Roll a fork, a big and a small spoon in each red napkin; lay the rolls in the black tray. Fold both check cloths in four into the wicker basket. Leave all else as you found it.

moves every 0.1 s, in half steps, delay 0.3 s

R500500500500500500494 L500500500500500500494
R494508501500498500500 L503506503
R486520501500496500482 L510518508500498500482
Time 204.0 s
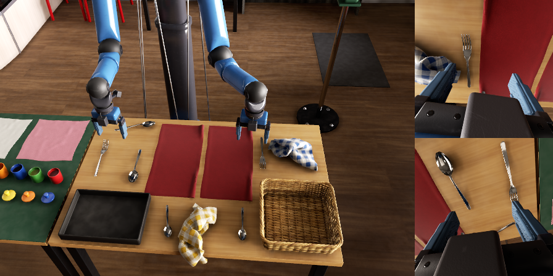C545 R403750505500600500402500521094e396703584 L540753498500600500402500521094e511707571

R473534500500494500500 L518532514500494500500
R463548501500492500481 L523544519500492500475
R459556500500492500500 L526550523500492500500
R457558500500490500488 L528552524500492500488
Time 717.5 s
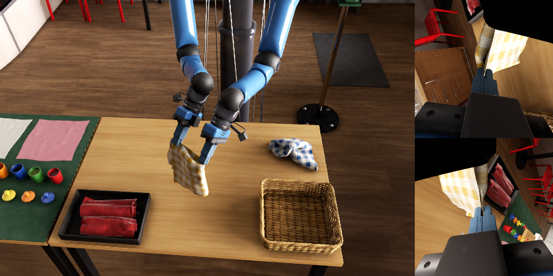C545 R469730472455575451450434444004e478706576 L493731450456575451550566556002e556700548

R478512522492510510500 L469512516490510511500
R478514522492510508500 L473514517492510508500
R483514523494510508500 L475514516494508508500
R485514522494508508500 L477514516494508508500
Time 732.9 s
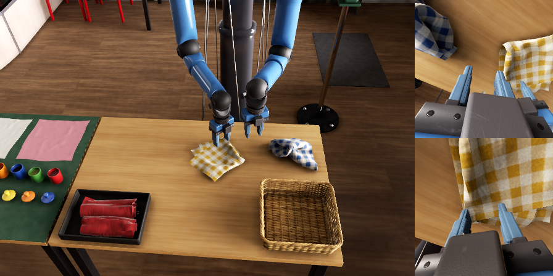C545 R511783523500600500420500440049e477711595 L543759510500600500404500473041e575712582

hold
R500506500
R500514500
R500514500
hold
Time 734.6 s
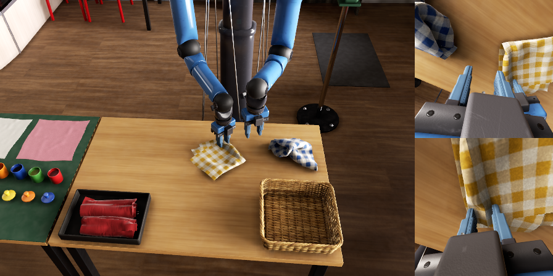C545 R513787525499600500420499440022e478711594 L543759510500600500404500472041e575712583

R506506507500500500494
R506506509
R506506507500500498495
R506506507
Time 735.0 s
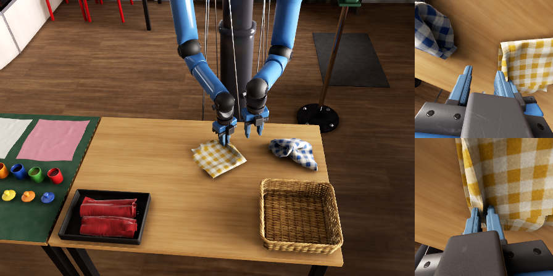C545 R515787526499600500420499440007e478711595 L543759510500600500404500472041e575712583

R504506507
hold
hold
R500504502
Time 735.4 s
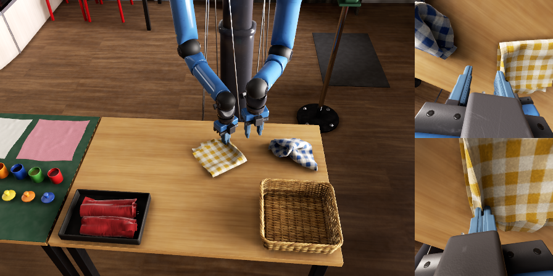C545 R516787527500600499420499440002e478711595 L543759510500600500404500472041e575712583

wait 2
R498494500 L500498502500498500500
R498482499501500498500 L499500502500494500500
R495470495501500496500 L497500505500492500500
R492462492499500496500 L498500507500490500500
R491462488499500496500 L496500509500490500500
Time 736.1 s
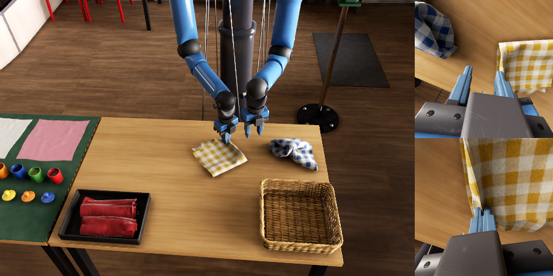C545 R516786527500600500420500440002e478711596 L543759510500600500404500471041e575712583

R490464486501500494500 L494502510500490500500
R488468484501500494500 L492502508500490500500
R488474484499500494500 L490502509500488500500
R487478480499500494500 L489504513500488500500
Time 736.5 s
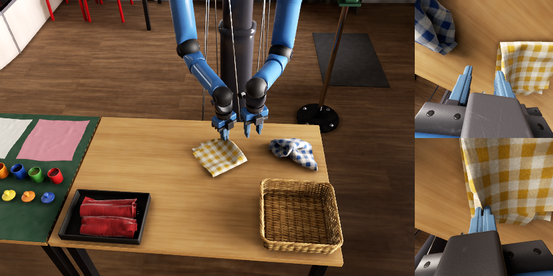C545 R514778525504600500420503440002e477711596 L542759512500600500407500464041e575712584

R484480477500500492500 L485506516500490500500
R481480472500500492500 L479508517500490500500
R478480468500500492500 L472510519500490500500
R477482464498500492500 L468510522500490502500
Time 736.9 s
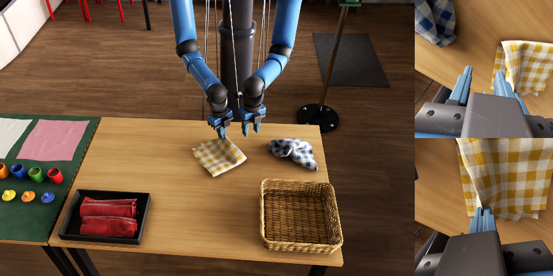C545 R511773521508600499420506440002e476711596 L540760514500600500410500457041e576712585

R477486462498500492500 L466512522500490502500
R479488464500502492500 L466512521500490500500
R482490467500500492500 L468512520500490500500
R483494473499500494500 L471512517500492500500
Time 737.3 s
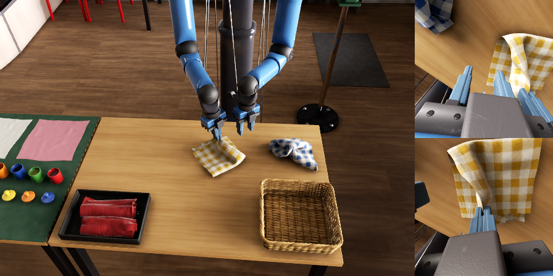C545 R506768513516599498421512440002e476711591 L533763519500600500414500449041e576712586

R487496479499500494500 L475512514500494500500
R489498482499500496500 L477510514500496502500
R492498483500500498500 L479510513500496502500
R494498483500500498500 L480512513
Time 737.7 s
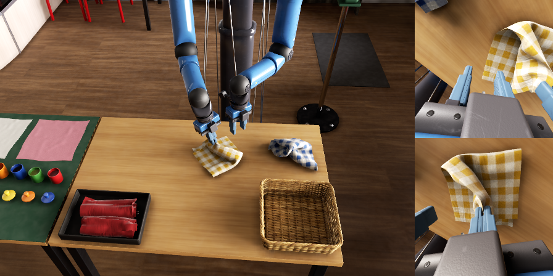C545 R502766507521598498422515440002e475710587 L527765523500600500417500444041e576712586

R494500483 L480512511
R492502485 L480512511500498500500
R493500487500500498500 L480512511
R495500489 L482512511
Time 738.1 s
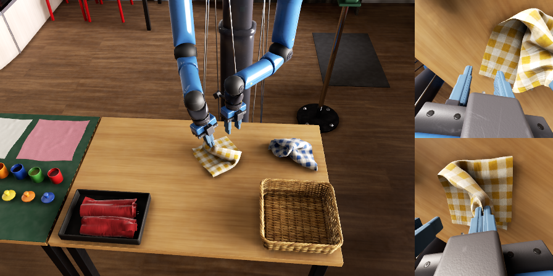C545 R500766503523597498422517440002e475709584 L522768526500600500419500441041e575712586

R496500491 L484514510
R497500495 L485512508
R499500496 L489510505
R499502496 L493508504500498500500
